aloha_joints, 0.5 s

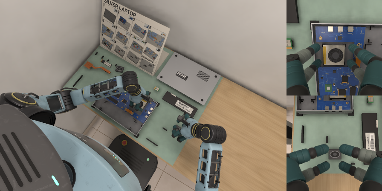R joints -4 32 -12 117 59 -90 27, 365 -158 116, 0 50 -86, 100 0 0, 16, tips 19 -16 109, 19 16 109, -19 16 109, -19 -16 109. L joints 14 19 -41 105 33 -94 45, 380 61 68, -1 -20 -98, -100 0 1, 54, tips 19 35 131, 19 -35 131, -19 -35 131, -19 35 131. Torso joints 811. Base. Camera 191 -127 916, 25 22 -94, 55 -83 -5
[0.252, 0.339, -0.720, 1.827, 0.580, -1.640, 0.794, 0.48, 0.019, 0.035, 0.131, 0.019, -0.035, 0.131, -0.019, -0.035, 0.131, -0.019, 0.035, 0.131, -0.064, 0.561, -0.206, 2.038, 1.026, -1.571, 0.475, 0.14, 0.019, -0.016, 0.109, 0.019, 0.016, 0.109, -0.019, 0.016, 0.109, -0.019, -0.016, 0.109, 0.811, 0.000, 0.000, 0.000]

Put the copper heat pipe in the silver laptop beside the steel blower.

[0.255, 0.336, -0.720, 1.826, 0.582, -1.645, 0.794, 0.81, 0.019, 0.056, 0.133, 0.019, -0.058, 0.132, -0.019, -0.058, 0.132, -0.019, 0.058, 0.132, -0.064, 0.561, -0.206, 2.038, 1.026, -1.571, 0.475, 0.14, 0.019, -0.016, 0.109, 0.019, 0.016, 0.109, -0.019, 0.016, 0.109, -0.019, -0.016, 0.109, 0.811, 0.000, 0.000, 0.000]
